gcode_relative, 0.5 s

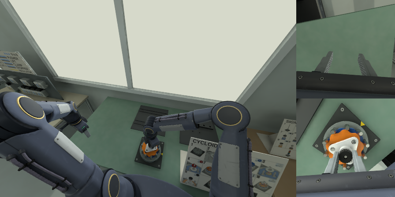R 344 81 112, 0 0 -100, -71 -70 0, 31. L 278 500 181, 0 0 -100, 26 97 0, 60. Base. Camera 55 23 763, 73 19 -65, 25 -97 0

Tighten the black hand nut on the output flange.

T1 G91 G1 X0.5 Y-0.1 Z-0.1 A0.2 B0.2 C-59.0 S0.0
